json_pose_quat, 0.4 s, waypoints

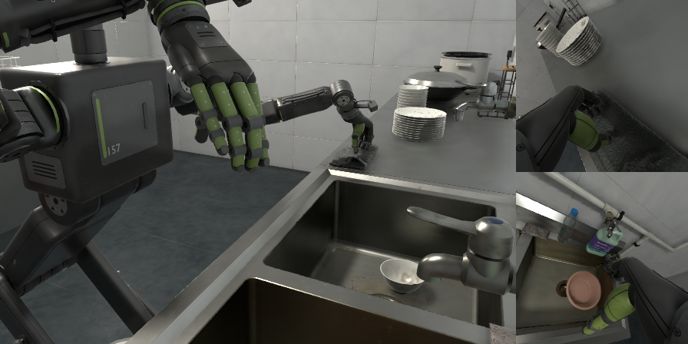R 460 -207 1109, 0 0 -100, 91 -42 0, 96, tips 15 -12 123, 21 106 124, 4 106 125, -13 107 122, -28 104 102. L 409 725 834, 0 2 -100, -35 -94 -2, 38, tips 15 -20 124, 21 -74 125, 4 -74 125, -13 -75 122, -28 -76 110. Camera 702 -600 1248, -43 83 -35, 89 45 -1
{"right": {"position": [0.460, -0.207, 1.109], "rotation": [0.000, -0.844, -0.537, -0.001], "gripper": 0.096, "thumb": [0.015, -0.012, 0.123], "index": [0.021, 0.106, 0.124], "middle": [0.004, 0.106, 0.125], "ring": [-0.013, 0.107, 0.122], "little": [-0.028, 0.104, 0.102]}, "left": {"position": [0.409, 0.725, 0.834], "rotation": [0.011, -0.984, 0.179, -0.001], "gripper": 0.038, "thumb": [0.015, -0.020, 0.124], "index": [0.021, -0.074, 0.125], "middle": [0.004, -0.074, 0.125], "ring": [-0.013, -0.075, 0.122], "little": [-0.028, -0.076, 0.110]}}

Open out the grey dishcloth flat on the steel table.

{"right": {"position": [0.459, -0.207, 1.109], "rotation": [0.001, -0.842, -0.540, -0.002]}, "left": {"position": [0.411, 0.743, 0.818], "rotation": [0.014, -0.984, 0.179, -0.001]}}
